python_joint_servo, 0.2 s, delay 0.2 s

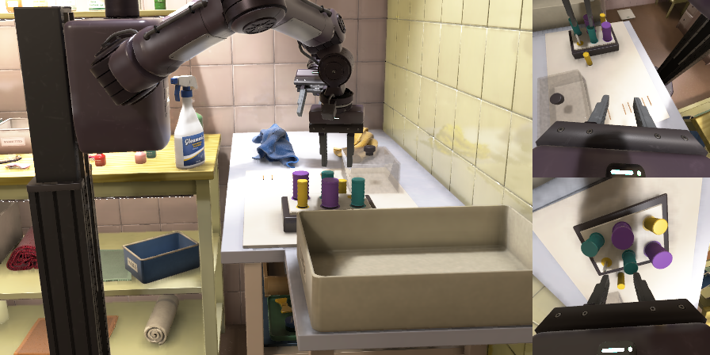R joints 122 38 -120 106 -63 22 87, 496 -134 133, 7 17 -98, -94 33 -1, 43. L joints 125 40 -134 84 -57 68 -158, 501 178 186, -31 -58 -75, -88 48 0, 43. Torso joints 667. Base. Camera 185 -1326 457, 12 95 -28, 99 -13 -2
right.servo_j([2.138, 0.665, -2.094, 1.848, -1.106, 0.381, 1.524])
right.gripper.move(0.043)
left.servo_j([2.177, 0.702, -2.332, 1.463, -0.999, 1.180, -2.764])
left.gripper.move(0.043)
torso.move(0.667)
base.move(0.000, 0.000, 0.000)

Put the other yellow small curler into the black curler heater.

right.servo_j([2.049, 0.289, -2.115, 1.556, -1.134, 0.461, 1.456])
left.servo_j([2.182, 0.705, -2.330, 1.469, -1.001, 1.179, -2.762])
